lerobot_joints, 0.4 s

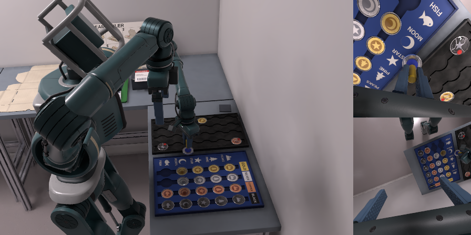R joints 157 36 -112 101 -36 102 -120, 318 -152 518, 0 0 -100, 0 100 0, 110. L joints 82 52 -106 122 -108 74 -70, 358 197 76, 1 1 -100, -60 80 0, 15. Torso joints 456. Base. Camera 437 -905 1059, -9 79 -61, 100 8 -4
{"right_j1.pos": 156.6, "right_j2.pos": 36.0, "right_j3.pos": -112.2, "right_j4.pos": 100.6, "right_j5.pos": -35.8, "right_j6.pos": 102.0, "right_j7.pos": -120.4, "right_grip.pos": 100, "left_j1.pos": 81.7, "left_j2.pos": 52.1, "left_j3.pos": -106.4, "left_j4.pos": 121.5, "left_j5.pos": -107.8, "left_j6.pos": 74.0, "left_j7.pos": -70.3, "left_grip.pos": 13, "t1.pos": 455.8, "forward.pos": 0.0, "left.pos": 0.0, "turn_left.pos": 0.0}

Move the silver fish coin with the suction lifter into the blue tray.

{"right_j1.pos": 156.6, "right_j2.pos": 36.1, "right_j3.pos": -112.2, "right_j4.pos": 100.6, "right_j5.pos": -35.8, "right_j6.pos": 102.0, "right_j7.pos": -120.4, "right_grip.pos": 100, "left_j1.pos": 77.4, "left_j2.pos": 36.3, "left_j3.pos": -104.1, "left_j4.pos": 125.0, "left_j5.pos": -111.9, "left_j6.pos": 78.8, "left_j7.pos": -41.3, "left_grip.pos": 0, "t1.pos": 455.5, "forward.pos": 0.0, "left.pos": 0.0, "turn_left.pos": 0.0}
